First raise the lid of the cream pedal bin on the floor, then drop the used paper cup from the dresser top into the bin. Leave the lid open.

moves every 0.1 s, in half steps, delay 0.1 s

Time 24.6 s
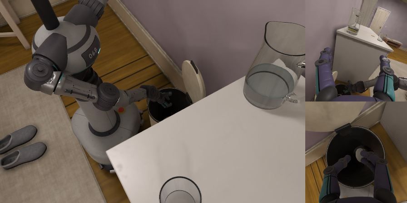C556 R497759423551583523512519403019t500484596i508514597m492514597e440691385 L488635459558507419422477442083t500550596i508451597m492451597e438667529

R500492500t500498500i500502500m500502500
R500476500t500497500i500503500m500503500
R500456500
R499438498t500495500i500505500m500505500
R499428498t500498500i500502500m500502500
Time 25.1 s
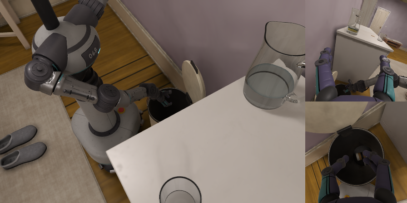C556 R497754423551583523512520403026t500481596i508518597m492518597e441688381 L488635459558507419422477442083t500550596i508451597m492451597e438667529

R500424500t500495500i500505500m500505500
R498430501t500498500i500502500m500502500
R498446501t500495500i500505500m500505500
R500464500t500493500i500507500m500507500
R500482500t500493500i500508500m500508500
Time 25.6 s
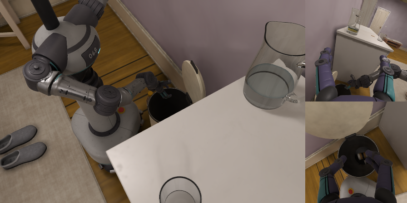C556 R497737423551583523512519403035t500476596i508522597m492522597e445678372 L488635459558507419422477442083t500550596i508451597m492451597e438667529

hold
hold
hold
Rt500499500
hold
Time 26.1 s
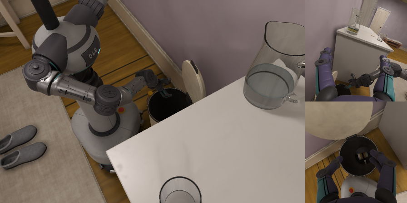C556 R497734423551583523512520403049t500470596i508530597m492530597e445677371 L488635459558507419422477442083t500550596i508451597m492451597e438667529

hold
hold
hold
hold
hold
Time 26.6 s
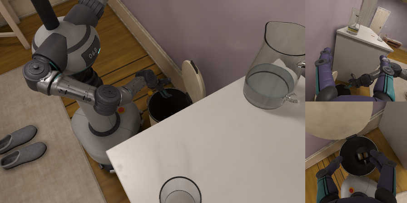C556 R497734423551583523512520403050t500469596i508530597m492530597e445677372 L488635459558507419422477442083t500550596i508451597m492451597e438667529

done
